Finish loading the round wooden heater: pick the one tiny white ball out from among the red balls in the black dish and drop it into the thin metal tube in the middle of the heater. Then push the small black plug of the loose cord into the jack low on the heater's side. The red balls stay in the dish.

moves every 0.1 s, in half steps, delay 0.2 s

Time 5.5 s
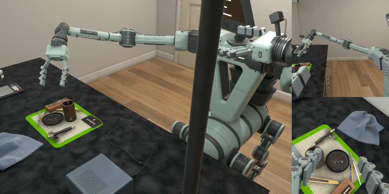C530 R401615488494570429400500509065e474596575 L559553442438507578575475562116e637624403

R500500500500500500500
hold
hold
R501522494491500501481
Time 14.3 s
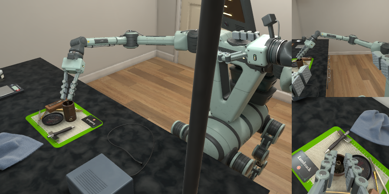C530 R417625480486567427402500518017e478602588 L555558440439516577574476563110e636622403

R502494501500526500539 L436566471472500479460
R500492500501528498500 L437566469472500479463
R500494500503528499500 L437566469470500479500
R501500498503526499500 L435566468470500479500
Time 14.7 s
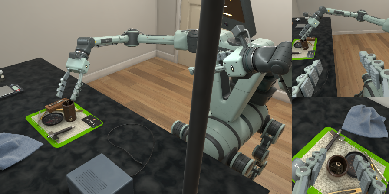C530 R417624480474567431407500536056e479600592 L542570434444537574572478566076e627615401

R501500498501526498500 L435566468469500480500
R501500498501526498500 L437566469471500481500
R500502500501528498500 L436566471471500481500e456462507
R500504500501528498500 L435566468469500480500e455454509
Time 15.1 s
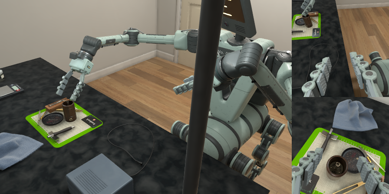C530 R417623479459569440417501556070e479599591 L527587426454563562569482570041e616608402

R501504498500526500500 L435564468469500480500e448458515
R501506498500526500500e494496482 L435564468471500481500
R500506500503526499500 L435566468471500481500
R500504500503528499500 L437566469469500480500
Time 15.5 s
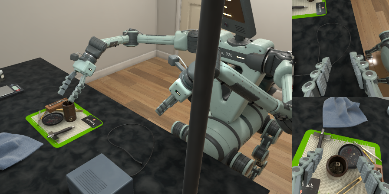C530 R417623479449569448429501571070e478599589 L514600420464580549568486572041e605599404

R502510501501526498500 L439568470469500480500
R502526501501524498500 L446570473469500480500
R501544498501524498500 L458576480469500480500
R501552498502522501500 L473582486471500481500
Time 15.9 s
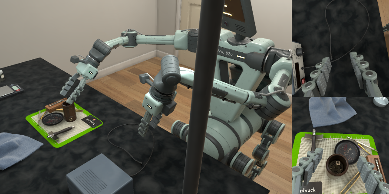C530 R417625479440570462447501585070e476599584 L499617413481594528567492574041e590592412

R501550498502518501500 L486582492474500485500
R500540500500512500500 L494574498478502486500
R500530500500510500500e499504493 L500562500481502488500
R500516500 L500534500
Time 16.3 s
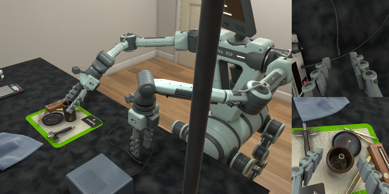C530 R418636479435570472461500592070e475602579 L495634410495600508567498574041e580592419

hold
L500498500
hold
R500502500501500498470 L500504500500500500476
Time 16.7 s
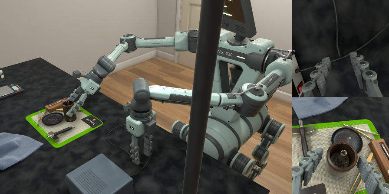C530 R418639479434570474464500593070e475603578 L495640410499600502567500574041e578595421

L497516501501504503500
L492530503504510506500
L495530502
L498522499
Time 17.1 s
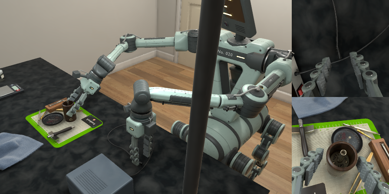C530 R418639479434571475464500593068e475603578 L494642410498600502568500573041e579596421

L500512500
hold
hold
L500500500500500500484
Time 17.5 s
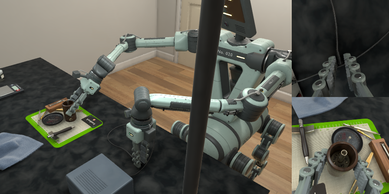C530 R418639479434571474464500593049e475603578 L494647410496600504571500571017e579599420

hold
hold
hold
hold
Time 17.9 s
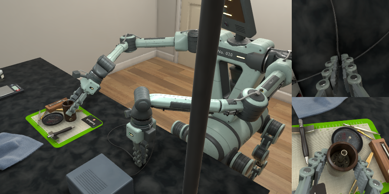C530 R418639479434571474464500593049e475603578 L494647410496600503570500571007e579599420

hold
L497476501499506506500
R500496500 L497450503499512513500
R500478500 L493442510500518522500
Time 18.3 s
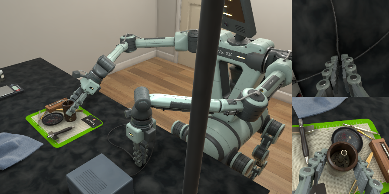C530 R418639479434571475464500593049e475603578 L494647410496600504571500571007e579599420

R502456501 L487450521498522525500
R508450501496494498500 L480462533498524525500
R514460504495486496500 L474474541500524526500
R514474504493482495500 L472482545499524528500
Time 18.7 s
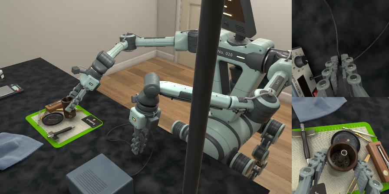C530 R418633479435571474463500593049e475601577 L491635414480598503579514559007e585597415

R515482500492478494500 L474482546499524528500e515528491
R516486503491476492500 L472480545499524528500
R518488503491476492500 L472482545499522528500
R518488503491476492500 L472482545499522528500
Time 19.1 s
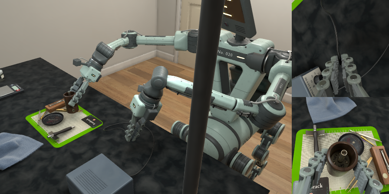C530 R421628480443572461450507586049e476600584 L485630424461592508584532544007e589601413

R518488503491478492500 L474482546499524528500
R518490503491478492500 L474480546497524527500
R520488504491476492500 L474482546497524527500
R520488504491476492500 L472482545499524528500
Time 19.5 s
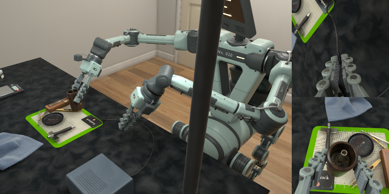C530 R425626480456572446436517575049e479599591 L479626434444582515582550529007e592606412

R520490504490478493500 L472482545499524528500
R520490504492478492500 L473480547499524528500
R520488504492476492500 L473480547497524527500
R518488503491476492500 L474480546497524527500
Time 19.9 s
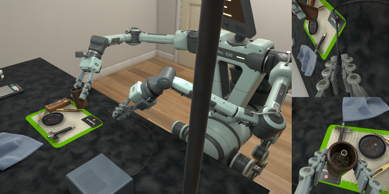C530 R430624481471570435425526561049e481600597 L473622444432569525573567513007e592611412

R517490505491478492500 L474482546499524528500
R512492503495486496500e503492508 L474484546499522528500
R504496502498496499500e501492503 L472486545499522528500
R500498500 L469496541497524527500
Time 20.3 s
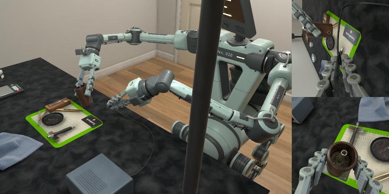C530 R434621482487567427418534546049e482600599 L467618454425555538559581500007e590616415

L464510539497524527500
L462520534500522526500
L466522529499518523500
L480516517498510514500
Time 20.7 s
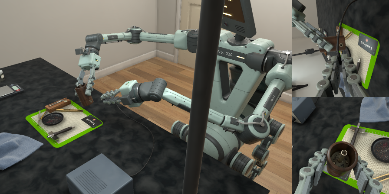C530 R434621482487566426418534545049e482599600 L461617462423542549543590490007e586623420

hold
hold
hold
L487512514
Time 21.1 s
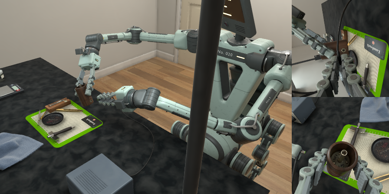C530 R434621482487566426418534545049e482599600 L456621466424533556531594487007e583628425

L476522527500502500500
L472524530
L477520523500502500500
L482514516
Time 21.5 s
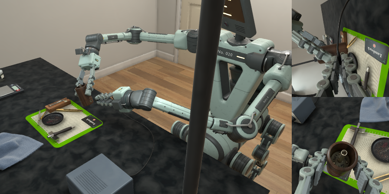C530 R434621482487567426418534545049e482599600 L453624470424533556531594486007e581629428

L485508511
L489504506
L491502505
L494502504
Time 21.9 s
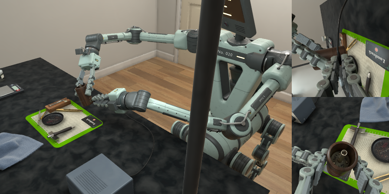C530 R434621482487567426418534545049e482599600 L449626473425533557531594486007e577629432

L495502502
hold
L497500501
hold
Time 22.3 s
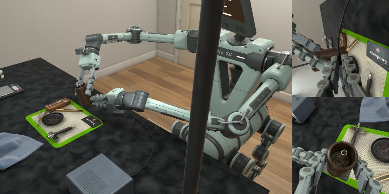C530 R434621482487566426418534545049e482599600 L447627474425533557531594486007e576629433

L500500500
L500500500
L497502503
L491504505
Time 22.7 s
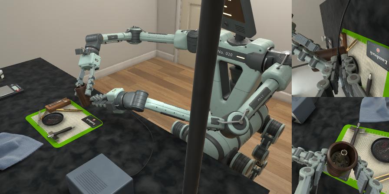C530 R434621482487566426418534545049e482599600 L447627474425533557531594486007e575628433

L489504506
L489502506
hold
L497502503
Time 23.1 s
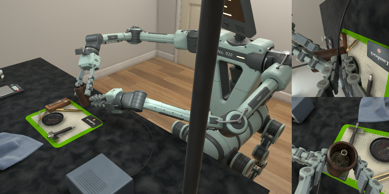C530 R433621482486567427418533546049e482599600 L446628475425533557531594486007e574628434

hold
hold
L491504505
L485506509
L482508512
